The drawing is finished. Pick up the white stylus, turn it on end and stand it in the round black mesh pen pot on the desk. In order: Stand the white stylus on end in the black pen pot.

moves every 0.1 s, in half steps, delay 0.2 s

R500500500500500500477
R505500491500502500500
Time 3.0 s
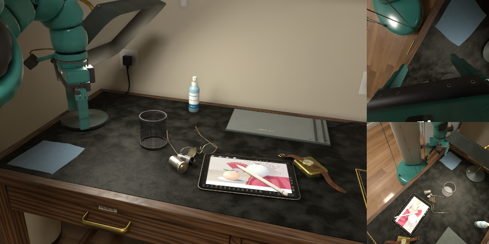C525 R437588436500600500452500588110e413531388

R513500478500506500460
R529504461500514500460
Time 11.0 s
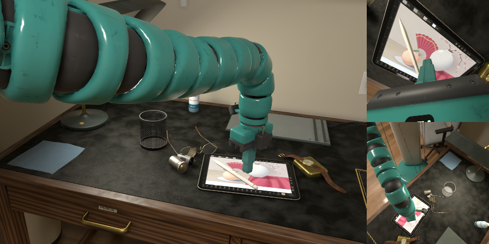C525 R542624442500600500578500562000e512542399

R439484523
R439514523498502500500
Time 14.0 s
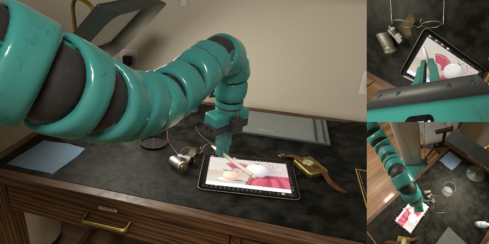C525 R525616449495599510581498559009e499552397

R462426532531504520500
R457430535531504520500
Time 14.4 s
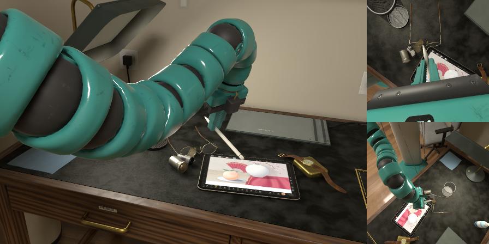C525 R519599456483593532583496555009e499551392

R445440540531504520500
R444446543531506520500
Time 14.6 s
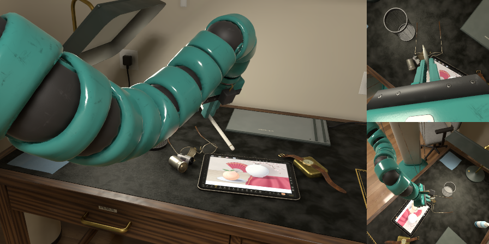C525 R514592460477587543584495553009e498551390

R442448543531506520500
R440452543533504519500
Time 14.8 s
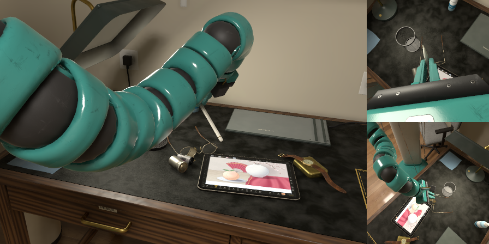C525 R508586464472580553586495551009e495551389

R441458541533504519500
R441462539531504518500
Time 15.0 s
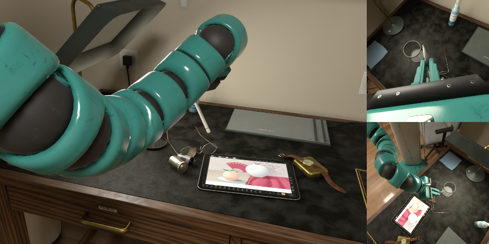C525 R502580469468571563587496549009e492552388

R441466539531506518500
R441472537533506519500
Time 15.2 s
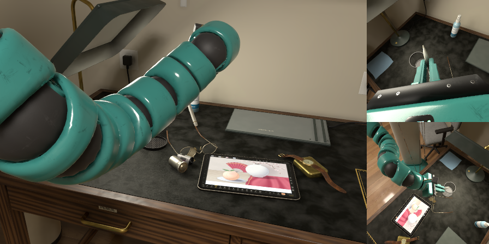C525 R496576474465561571588496547009e487555388

R444476534533506517500
R446482532533506517500
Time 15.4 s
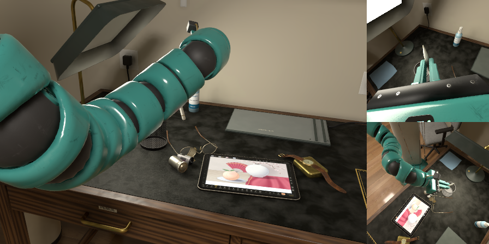C525 R490573478462550578589497545009e482557387

R446486528531504518500
R455490523529504516500
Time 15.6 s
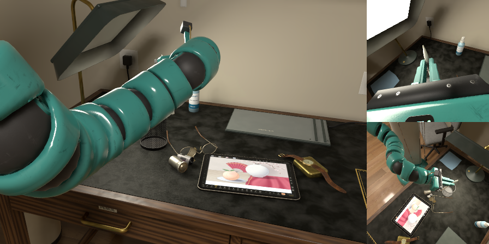C525 R484570482461537584590498543009e477560387

R462498518524504515500
R475498512518504512500
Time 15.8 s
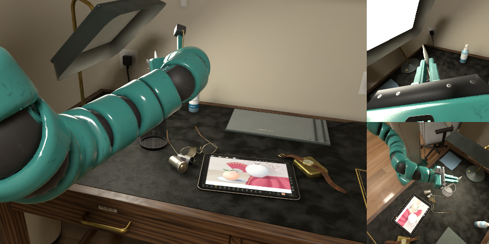C525 R479569485460525588591499542009e472563386

R485498506511504506500
hold
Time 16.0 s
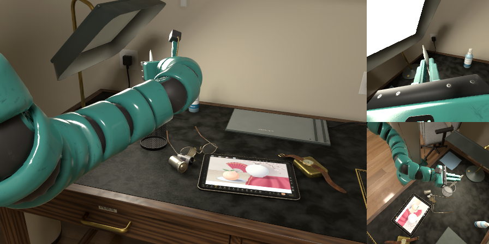C525 R476569487460515591592500540009e468567385

hold
hold
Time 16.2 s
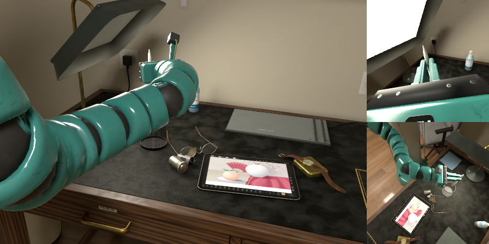C525 R475568487462512592592501539009e466568384

hold
R496500499
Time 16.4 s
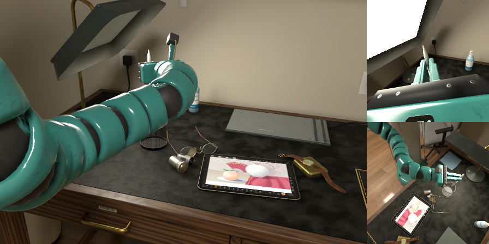C525 R475569487462512592592501539009e466568384

hold
hold
